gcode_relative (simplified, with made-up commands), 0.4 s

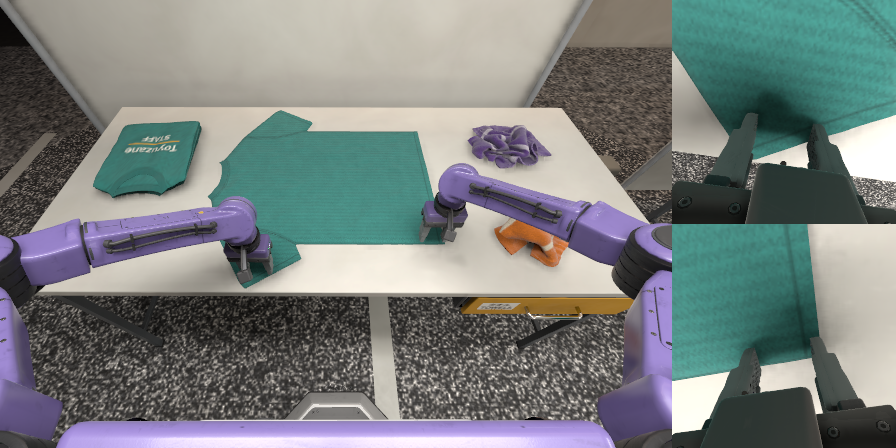R 562 -267 803, 0 0 -100, -1 -100 0, 50. L 466 198 803, 0 0 -100, -1 -100 0, 50. Base. Head 0 54. Camera 123 0 1474, 58 0 -81, 0 -100 0

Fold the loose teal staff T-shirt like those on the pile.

T1 G91 G1 X0.2 Y0.1 Z-6.6
T2 G91 G1 X-0.5 Y-0.1 Z-7.0
